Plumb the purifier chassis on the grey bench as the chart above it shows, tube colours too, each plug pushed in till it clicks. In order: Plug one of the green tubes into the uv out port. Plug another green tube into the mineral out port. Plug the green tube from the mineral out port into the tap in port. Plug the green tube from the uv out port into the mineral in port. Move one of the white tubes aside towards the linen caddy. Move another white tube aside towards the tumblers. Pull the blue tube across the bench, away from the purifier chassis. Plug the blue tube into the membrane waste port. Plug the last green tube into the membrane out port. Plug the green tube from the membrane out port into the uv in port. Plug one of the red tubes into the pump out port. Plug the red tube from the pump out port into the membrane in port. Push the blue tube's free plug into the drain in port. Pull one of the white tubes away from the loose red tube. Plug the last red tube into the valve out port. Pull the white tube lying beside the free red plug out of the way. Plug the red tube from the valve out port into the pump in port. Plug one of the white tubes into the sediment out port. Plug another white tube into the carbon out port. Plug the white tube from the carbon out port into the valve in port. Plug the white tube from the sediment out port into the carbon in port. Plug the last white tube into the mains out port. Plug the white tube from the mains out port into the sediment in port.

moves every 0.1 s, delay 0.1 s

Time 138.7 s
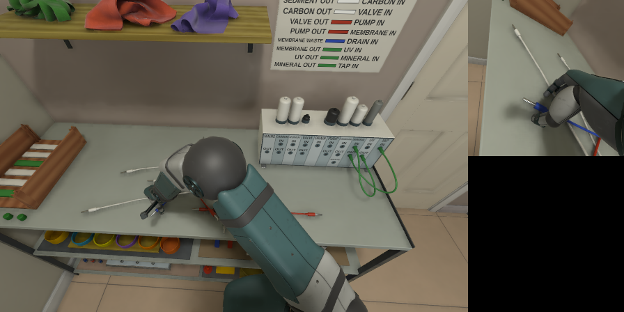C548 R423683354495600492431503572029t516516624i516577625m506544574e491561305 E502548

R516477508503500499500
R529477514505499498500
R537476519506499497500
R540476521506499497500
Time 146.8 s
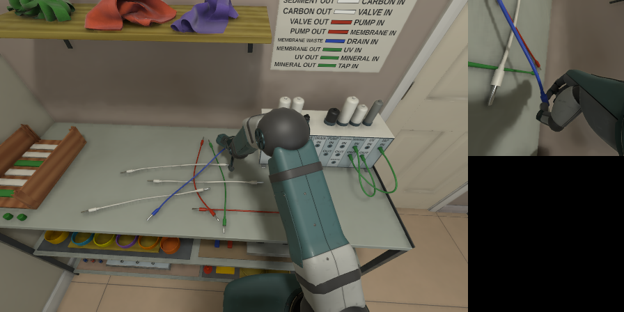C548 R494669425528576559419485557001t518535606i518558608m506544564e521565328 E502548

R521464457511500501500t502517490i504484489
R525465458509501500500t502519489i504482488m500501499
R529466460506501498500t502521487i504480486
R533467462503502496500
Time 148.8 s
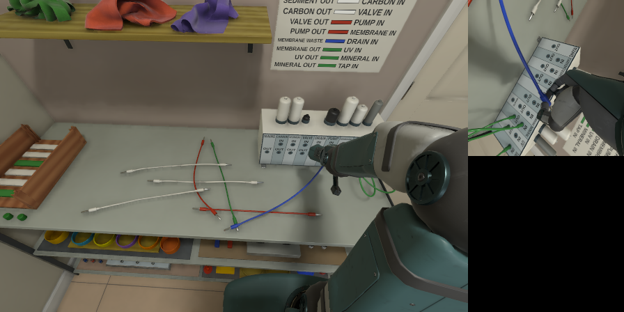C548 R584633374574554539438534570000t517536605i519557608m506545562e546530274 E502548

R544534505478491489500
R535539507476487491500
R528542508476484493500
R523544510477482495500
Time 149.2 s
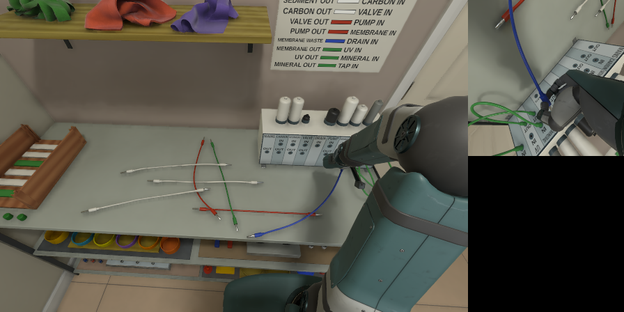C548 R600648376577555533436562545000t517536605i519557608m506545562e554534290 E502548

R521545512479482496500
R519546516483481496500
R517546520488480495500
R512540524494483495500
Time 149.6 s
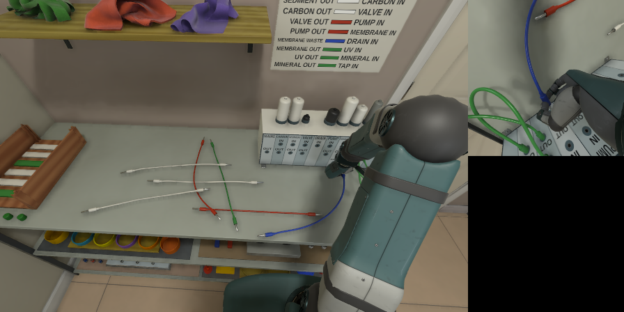C548 R609667383571560537433574508000t517536605i519557608m506545562e564546308 E502548

R507532526499487495500
R503521524501491496500
R501511519501495498500
R500503512t503518490i504481486
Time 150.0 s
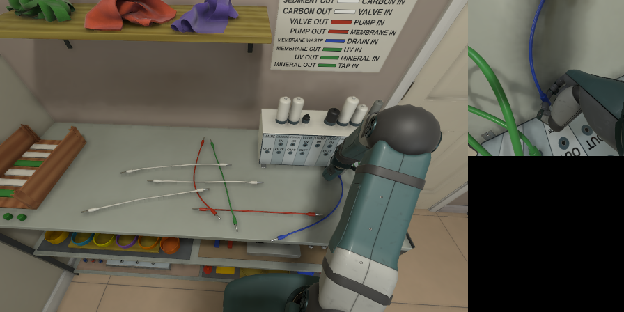C548 R612679393567557548438578495000t517536605i519557608m506545562e569558320 E502548

R500501506t502514493i503484489m500501499
Rt502510495i503488492
R499500500t502507497i502490494
hold
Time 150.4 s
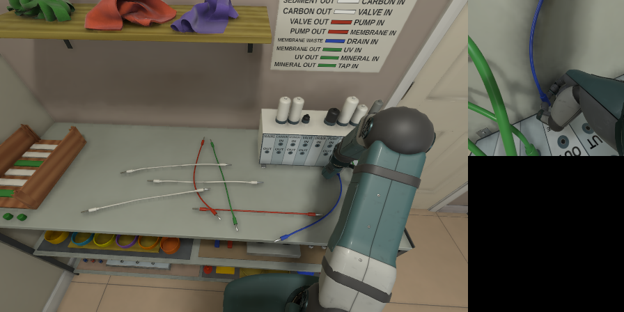C548 R612680395567557548438578494001t518535606i518557608m506546561e570560322 E502548

Rm500500501
R500500500
hold
hold
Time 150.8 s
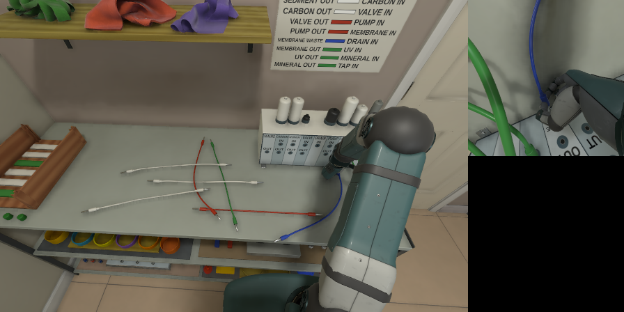C548 R612680395567557548438578495002t519534606i521557608m506546562e569560322 E502548

R501501503
R501502506
R501502506
R500501504500499500500
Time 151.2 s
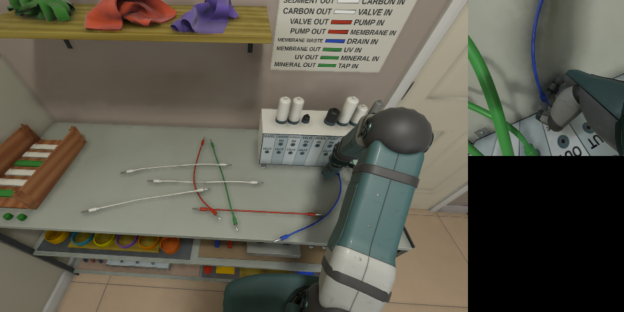C548 R612680397567557548438578494002t519534606i521557608m506546562e570561323 E502548

R500500503
R500500505
R500499506
R500499505
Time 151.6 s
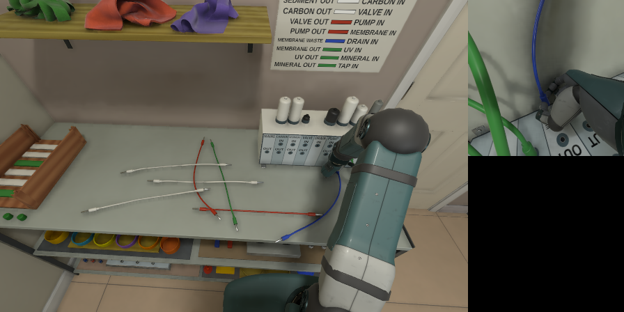C548 R612680399566557549438578494002t519534606i521557608m506546562e570562324 E502548

R500499503t500510496i500489493m500499500
Rt501512494i501487491
Rt501515493i502485490
Rt501511495i503489493
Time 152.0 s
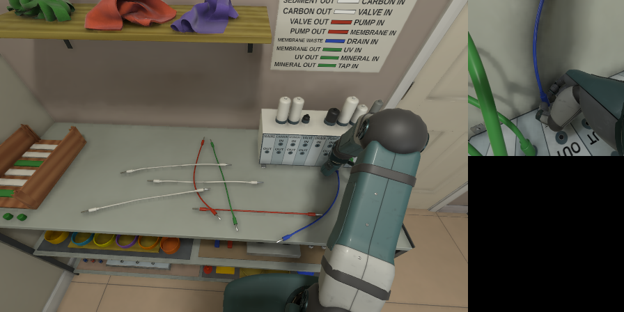C548 R612680400566557549438578494002t519534606i518557607m506545562e570562324 E502548

Rt500509496i502491494
hold
Rt500512495i497489493
Rt501514493i501487491
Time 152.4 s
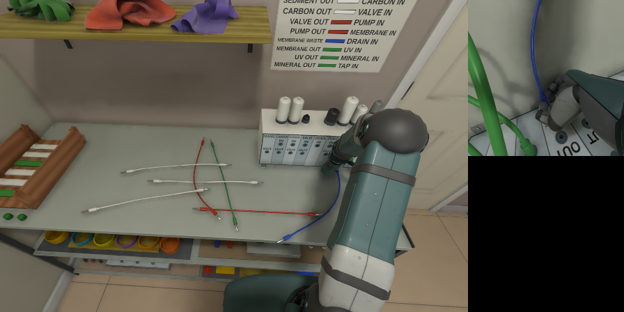C548 R612680400566557549438578494002t519534606i520557607m506545562e570562324 E502548

Rt501510495i502490494
Rt501509496i502491495
R499499503497503503500
R499498506493507506500
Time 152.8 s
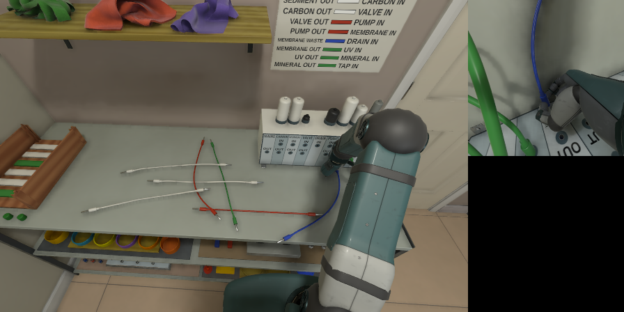C548 R612680400566557548437578494002t519534606i520557607m506545562e570562324 E502548

R499498509494507506500
R500498510496504503500
R500499508t501511495i502489493
R500500505t501514493i502487491
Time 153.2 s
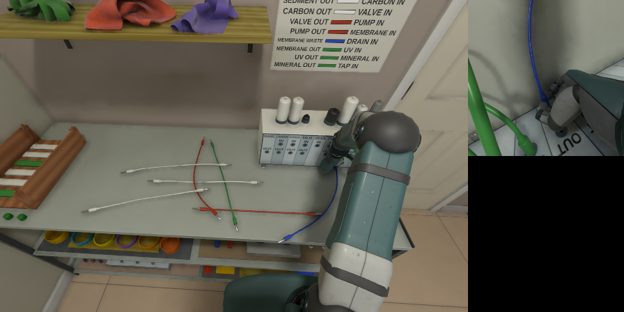C548 R612680403566565539432573493002t519534606i520557607m506545562e570565327 E502548

R500500502t501516492i501485490
R500500501500500500500t500518490i498483488
Rt501520488i502482487
Rt502521487i504481486
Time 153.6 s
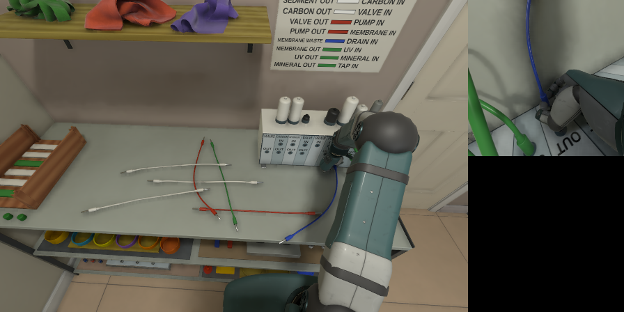C548 R611680403565565538432573493001t519534606i520557607m506545562e570566327 E502548

hold
Rt501517491i503484490
Rt500507497i501493497
R501499501t500499500i501501500
Rt500497500i500503500
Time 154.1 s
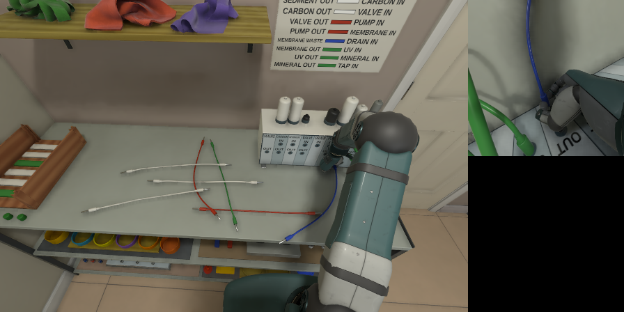C548 R611680403565565538432573493002t519534606i518557607m506545562e570566327 E502548

Rt500495500i500505500
R500499501t499494501i499506500m500499505
R499499499t498497500i499505500m500498507
R499500494503501499500m500498508
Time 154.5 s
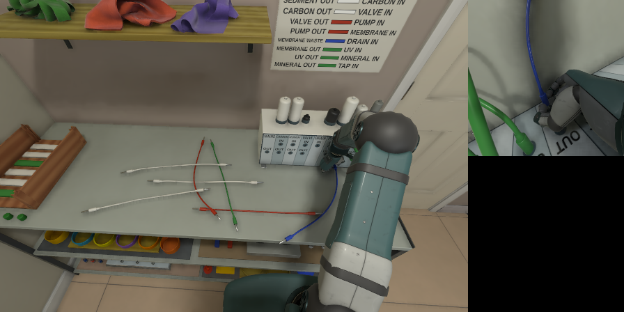C548 R611680403566565539432573493010t519529607i518563607m506544565e570566327 E502548

R499500489506502498500m500500506
R499500486507502497500m500501505
R499500486507502498500t500501500
R501500491505502498500t500503499i500498499
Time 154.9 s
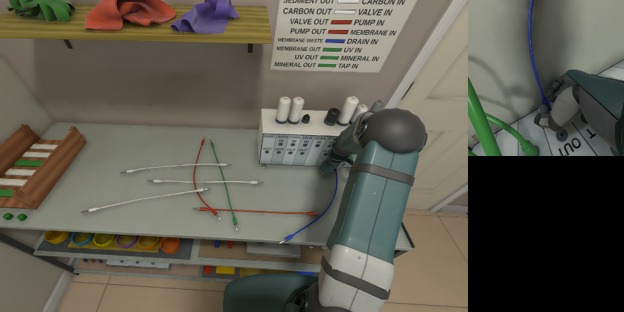C548 R611680399568560542434575501011t518529606i518565607m506543573e569562325 E502548

R502501497t500502500i500498500m500500501
Rt500503499i500497499m500500499
Rt501506498i501494498m500500497
Rt500501500i500499500m500500501
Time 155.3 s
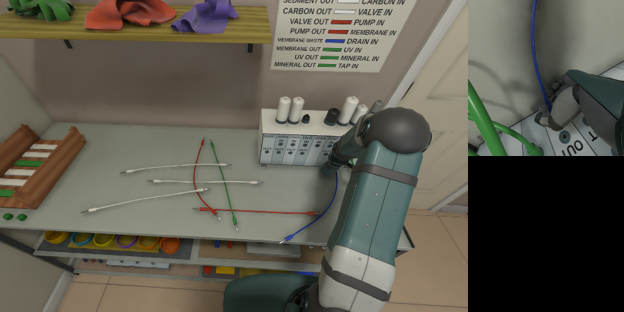C548 R612680398569558543435576504007t518531605i518563607m506544573e569561323 E502548

R500500499t500506498i501494498m500500499
Rt499501502i500497502m500500502
Rt500502502
Rt500501502i500497502
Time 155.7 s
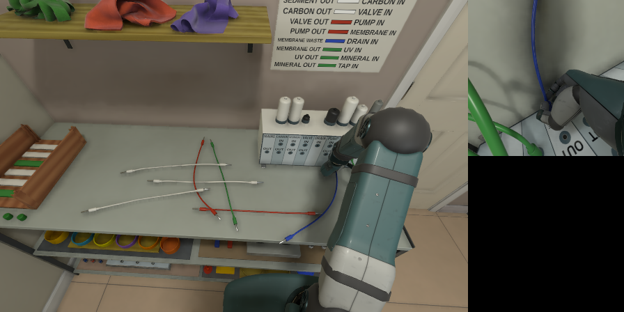C548 R612680397569558543435576504000t518536605i518558607m507543573e569561323 E502548

Rt500502500i500496500
Rt500503500i500499500
Rt500505497i501494497
Rt502513491i503486491m500500497
Rt503521485i505479485
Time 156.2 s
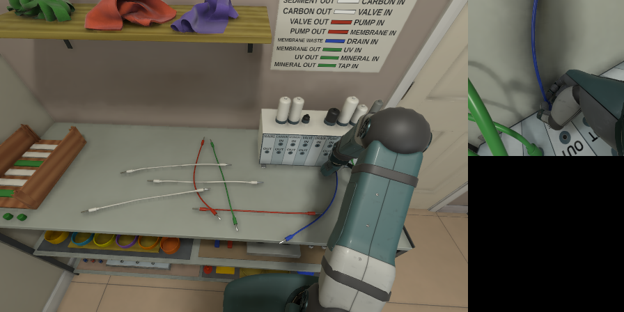C548 R612680397569558543435576504000t518537607i518557608m507543574e569561323 E502548

Ri505480485m500500497
R500500500i504480486m500500497
R501501500m500500497
Rm500500497
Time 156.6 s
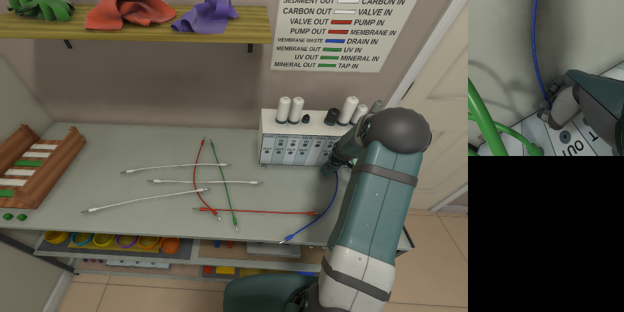C548 R612680398569558543435576504000t518538605i519555607m507544570e569561323 E502548

Rm500500497
R500500501m500500497
R500499502
R501499505t502520486m500500497
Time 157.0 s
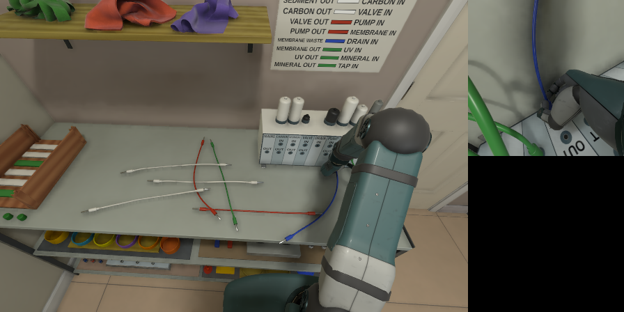C548 R612680398569558543435576504000t519538605i519555607m507544566e570561323 E502548

R501499508
R501499509500500500500
R502499510t502520487m500501499
R502500511
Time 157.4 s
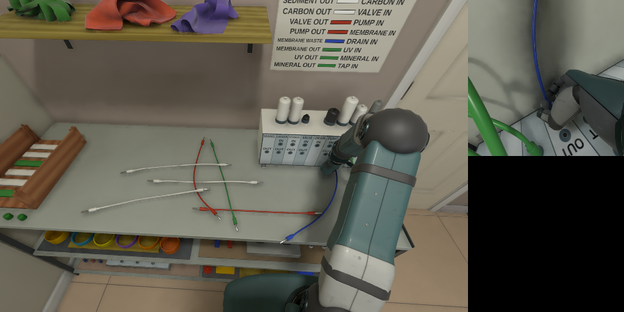C548 R612680400569558543434575504000t519538605i519555606m507544563e570562324 E502548

R502499510
R502499509500500500500
R502499509
hold
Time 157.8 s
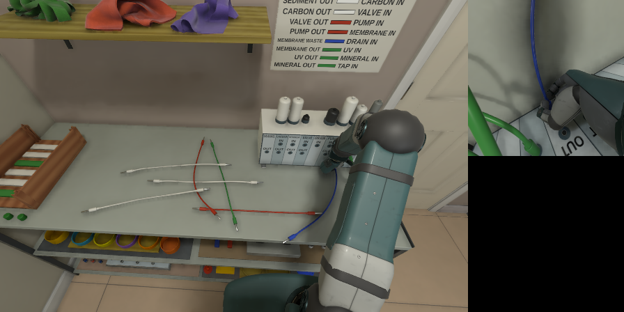C548 R612680402569559542434575503000t519538604i520555606m507545563e570563326 E502548

hold
R502498504t502518489i503483489
R501498501t500508497i501493496m500499504
R501499501t499495501i499507501m500498508
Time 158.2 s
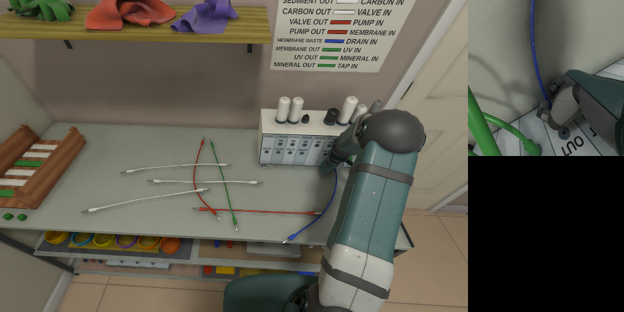C548 R612680401569558543434575504000t519538604i519554606m507545563e569563325 E502548

R501498500t499488502i498513502m500498508
R495491497t498489501i497515501m500500507
R488483492500499500500t499490502m499501505
R480469491501499500500t499496500i499503500
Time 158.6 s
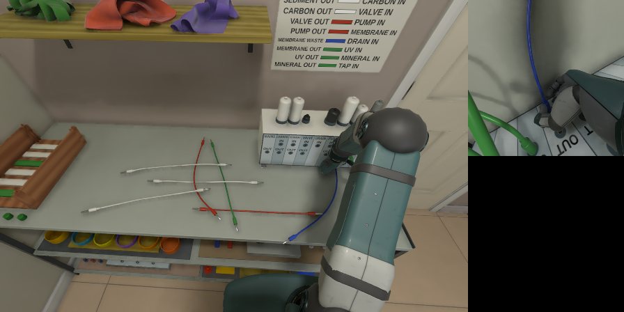C548 R610678400569558543434575504012t518528606i517568608m507543572e569561324 E502548

R473462493502500501500t500499500
R460470495505500502500
R448484497507500503500i500499500
R442497498508500504500
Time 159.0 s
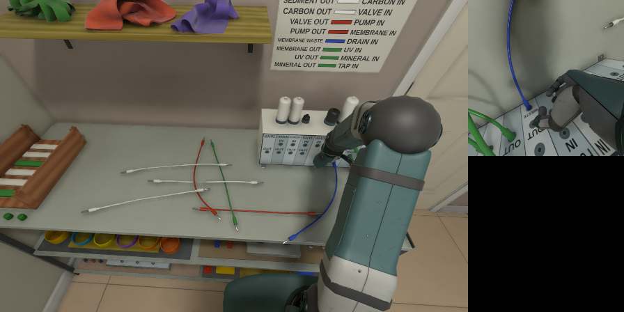C548 R597665397568557547433574507015t517526606i517569608m506543574e561551316 E502548

R440503498508500504500
R439506498508499505500
R438506498508499506500
R438506498507499507500
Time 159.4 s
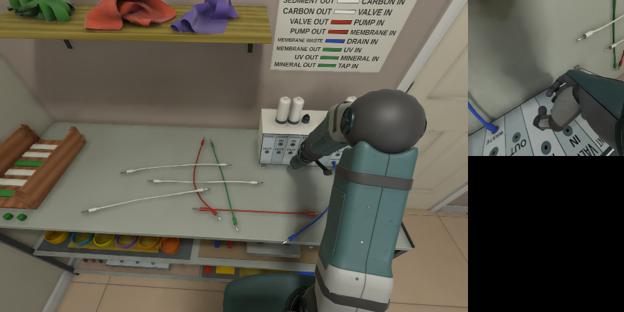C548 R572666397564555554428568515015t517526606i517569608m506543574e551546313 E502548

R438506498507498507500
R438506498507497507500
R438506497507497508500
R438506498506497509500
